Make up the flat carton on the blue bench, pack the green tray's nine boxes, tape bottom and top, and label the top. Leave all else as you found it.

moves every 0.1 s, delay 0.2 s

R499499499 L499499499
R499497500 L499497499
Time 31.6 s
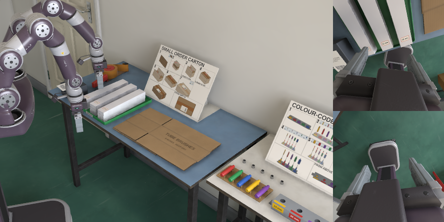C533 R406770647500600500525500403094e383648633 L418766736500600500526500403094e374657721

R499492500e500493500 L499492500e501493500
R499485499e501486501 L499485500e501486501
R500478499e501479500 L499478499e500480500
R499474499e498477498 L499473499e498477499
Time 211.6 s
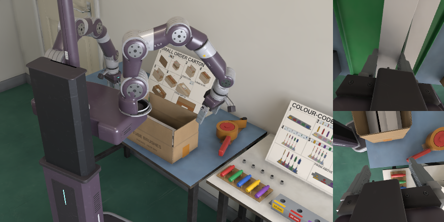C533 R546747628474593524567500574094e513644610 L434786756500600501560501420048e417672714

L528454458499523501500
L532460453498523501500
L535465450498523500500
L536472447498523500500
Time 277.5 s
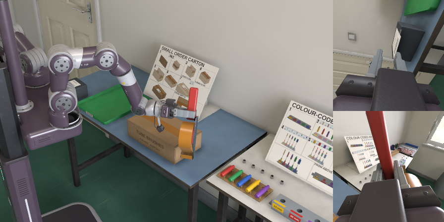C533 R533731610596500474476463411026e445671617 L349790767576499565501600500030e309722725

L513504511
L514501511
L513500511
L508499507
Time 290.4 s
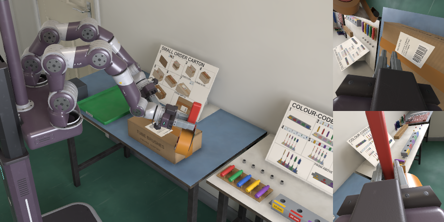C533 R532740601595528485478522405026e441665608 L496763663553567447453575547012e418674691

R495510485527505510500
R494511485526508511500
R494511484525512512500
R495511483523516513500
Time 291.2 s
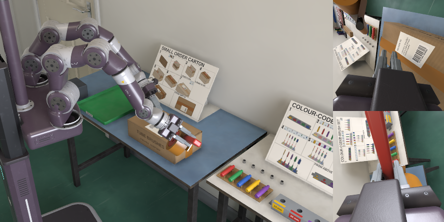C533 R529751588578562490442566453026e441660601 L496763663553567447453575547012e418674691

R494510483519522511500
R493509484518522511500
R493508486516522510500
R494508488514521509500
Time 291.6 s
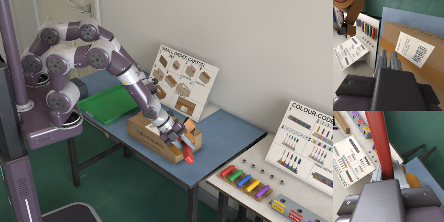C533 R527756581563577487422563494026e444660598 L496763663553567447453575547012e418674691

R494508487514521510500
R494509487514523511500
R493509487513526510500
R493509486513526510500
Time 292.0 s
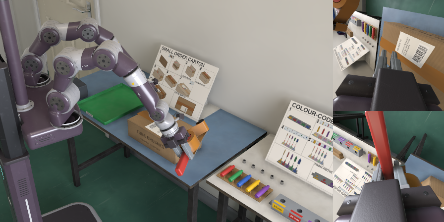C533 R525761575546588488418548533026e451659594 L496763663553567447453575547012e418674691

R493508486512526511500
R493508486512527511500
R493508486510527511500
R493508486509528511500
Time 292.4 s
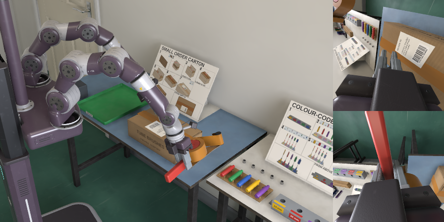C533 R522766569526596490433525570026e457664590 L496763663553567447453575547012e418674691

R493508486508527511500
R493507486507527511500
R495504490505520508500
R497501496502509503500
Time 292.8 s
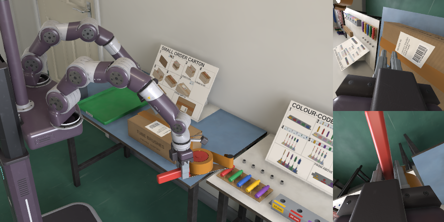C533 R520771562505600497465505594026e463671584 L496763663553567447453575547012e418674691

hold
Re505491495
R499497501501500498500
hold
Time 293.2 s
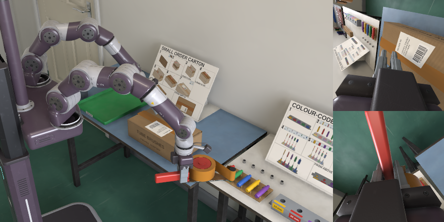C533 R519772560499600499478501598026e466676582 L496763663553567447453575547012e418674691

hold
R499497500 B500504502
B499510504
R498496502501499498500 L497498502500500500500 B499516505
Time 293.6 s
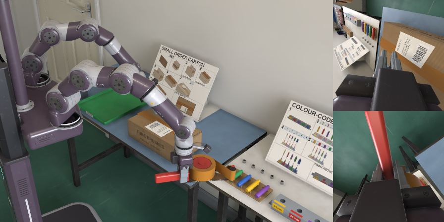C533 R519772560499600499478500598026e466676582 L496763663553567447453575547012e418674691

B498522507
B498529509
L498499501 B497536512
B497541513
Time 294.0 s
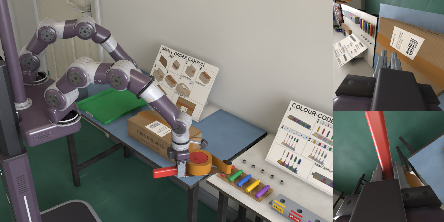C533 R516772569500600500475500597026e462675588 L491763672554567449452574546012e413674697

B496546515
B496551517
B496555518
B495560519
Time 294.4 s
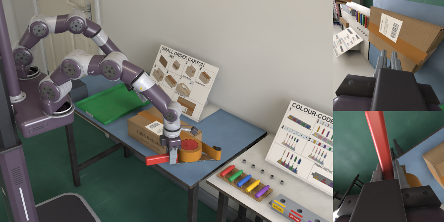C533 R508772591500600500472500596026e454675606 L479763692556567451450574544012e401674713

B494564521
B494567522
B494569523
B494571523
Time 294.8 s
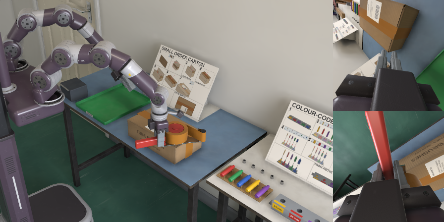C533 R495772620500600500466500594026e441675631 L460763720559567454447574541012e381674736

B494572524
B494573524
B493573524
B493573524
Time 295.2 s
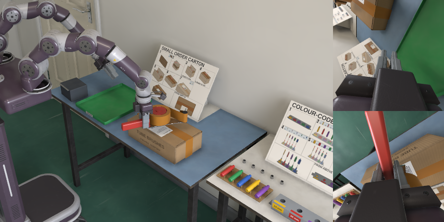C533 R477772655500600500459500591026e423675661 L435763751562567459444574537012e356674761

B493573524
B494572523
B494569522
B494566522
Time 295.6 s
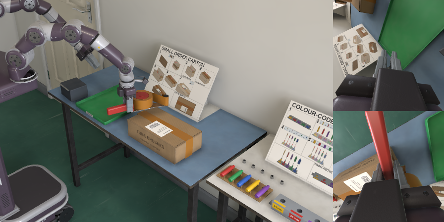C533 R456772687500600500453500588026e402675690 L407763781565567463442574533012e328674785

B495562521
B495559519
B495555518
B496550517
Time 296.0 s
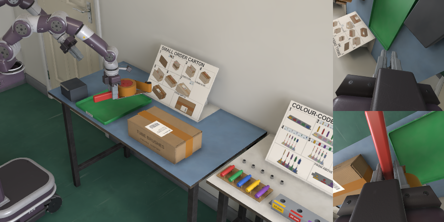C533 R434772719500600500447500585026e376676721 L378763808567567468440574529012e295674809

B497545515
B497541513
B497534511
B498528509
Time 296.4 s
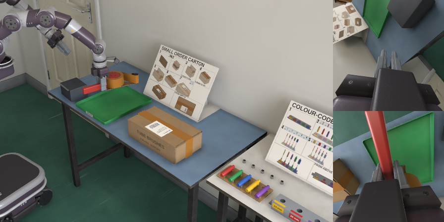C533 R420772736500600500443500582026e364676734 L361763823568567470439574526012e280674820

B499522507
B499516505
B499509503
B500502504
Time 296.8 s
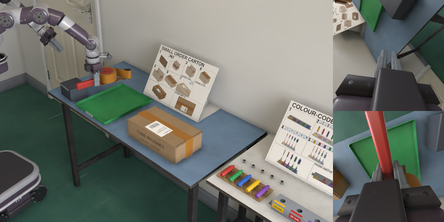C533 R410772747500600500441500581026e354676744 L349763832569567472438574525012e267674827

B504498513
B508496528
B512495543
B516494556
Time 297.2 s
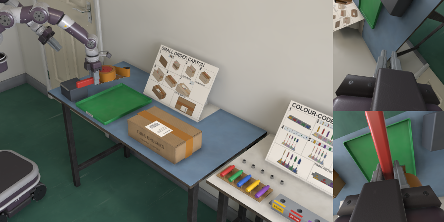C533 R411772755500600501438500578026e354676752 L346763838570567476437574522012e264674831

B519494565
B520494570
B519493568
B518493563
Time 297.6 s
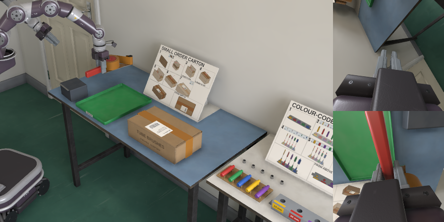C533 R415772788500600500426500567026e358675771 L338763859573567487434574512012e259674837

B515495553
B511496541
B506497524
hold
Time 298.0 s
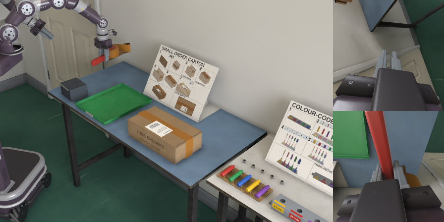C533 R414772823500600500415500553026e361675798 L325763880574567500433574500012e250674844

hold
hold
hold
hold
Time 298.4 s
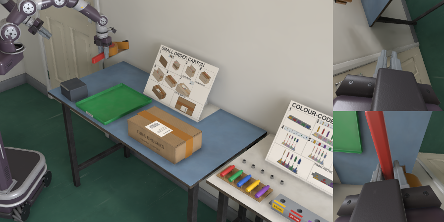C533 R413772828500600500414500551026e361675804 L323763882574567502433574498012e248674846

R497520497
R496541493
R496550491501501500500
R498546494
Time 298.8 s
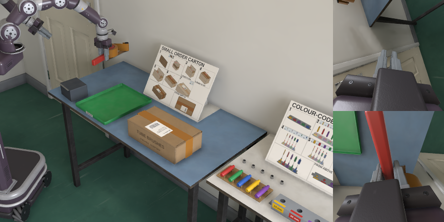C533 R412778827500600500414500551026e361677804 L323763883574567502433574498012e248674846

R497543496
R497537498
R498528499
R499520500
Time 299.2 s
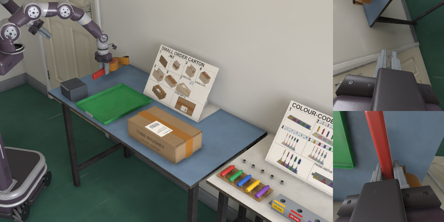C533 R412801825499600500415500552026e367694805 L323763883574567502433574498012e248674846

R499514500
R498510500
R499504500
R498500499
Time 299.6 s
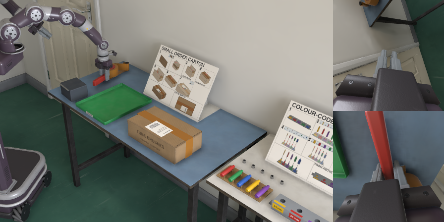C533 R412808825500600500415500552026e367700805 L323763883574567502433574498012e248674846

hold
hold
hold
hold
R499499499499500501540
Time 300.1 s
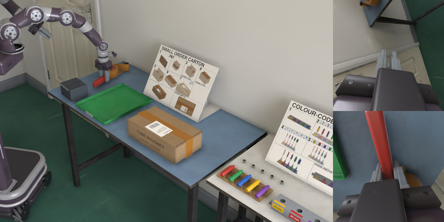C533 R412809825501600501415500552026e368701805 L323763883574567502433574498012e248674846

R499499499499500500540
R499500500499500500540
R499499500500500500517
hold
hold
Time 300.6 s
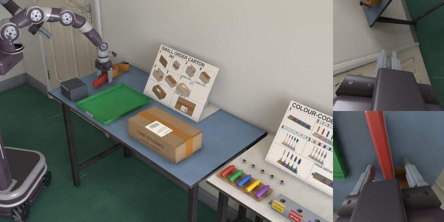C533 R412809825500600500415500552072e368701805 L323763883574567502433574498012e248674846

hold
hold
R499491499
R499477499
R499467499
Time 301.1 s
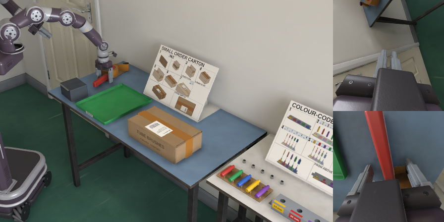C533 R412809825500600500415500552080e368700805 L323763883574567502433574498012e248674846

R498464499
R499471500
R499485500
R499496499499500501500
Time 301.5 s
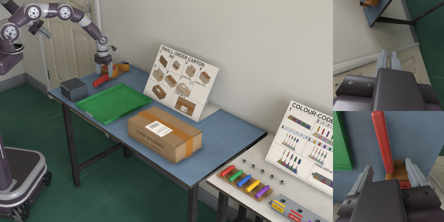C533 R412797825501600500415500552080e366691805 L323763883574567502433574498012e248674846

hold
hold
R497477490500500500514 L499497499500500500540
R495455481 L498496499500500500540
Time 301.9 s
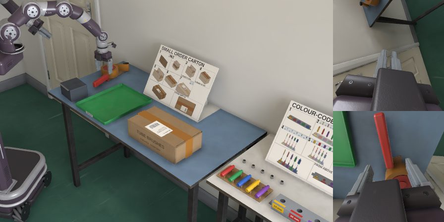C533 R412794825500600500415500552080e365689805 L323763883574567502433574498012e248674846

R494445476 L498495498500500500540
R493449477 L498496498500500500540
R496468486 L499497499500500500536
R498488495
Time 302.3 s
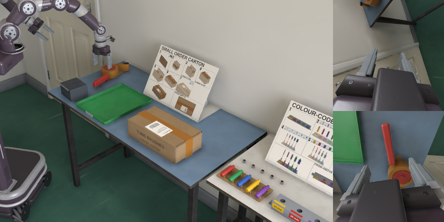C533 R411780819500600500415500552094e362676800 L323762882574567502433574498058e248673845

hold
hold
L499499499
hold
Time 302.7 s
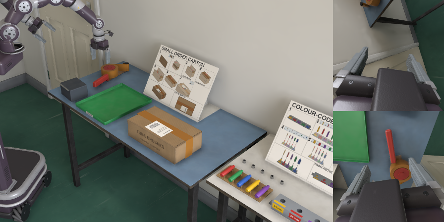C533 R410772815500600500415500552094e359670797 L323762882574567501433574498094e248673845

hold
hold
hold
hold
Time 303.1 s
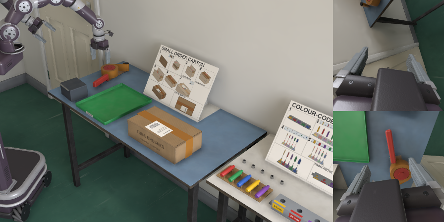C533 R410772815500600500415500552094e359670797 L323762882574567502433574498094e248673845

hold
R498498499
hold
R498498499
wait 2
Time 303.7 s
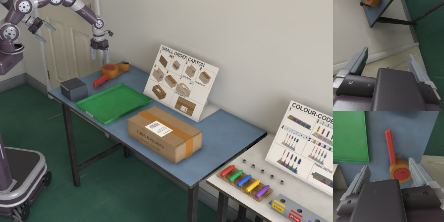C533 R410771815500600500415500552094e359670797 L323762882574567502433574498094e248673845

hold
hold
hold
hold
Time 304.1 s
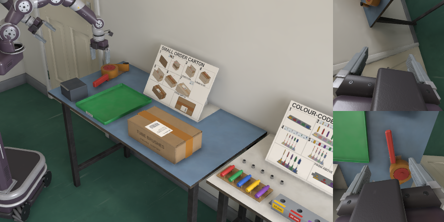C533 R410771815500600500415500552094e359670797 L323762882574567502433574498094e248673845

hold
hold
hold
hold
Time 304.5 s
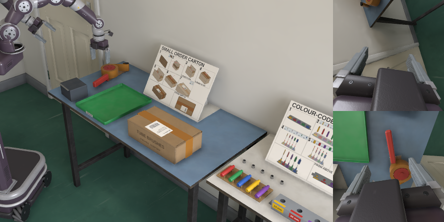C533 R410771815500600500415500552094e359670797 L323762882574567502433574498094e248673845

done
